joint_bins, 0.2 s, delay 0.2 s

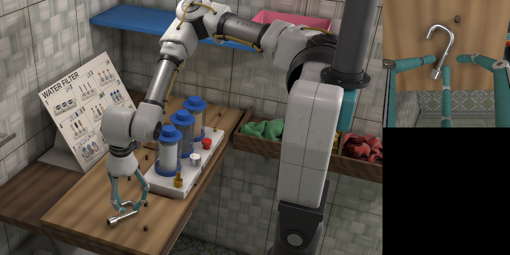R joints 96 24 -126 116 77 -63 -54, 478 -60 849, 3 -9 -100, -85 53 -7, 28, tips 0 -29 199, 25 15 200, -3 2 198. Torso joints 429. Base. Camera -25 841 1702, 29 -82 -50, -93 -36 5

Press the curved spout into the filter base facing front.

109 156 130 138 79 146 141 41 128 128 128 128 128 128 128 128 128 129 128 128 128
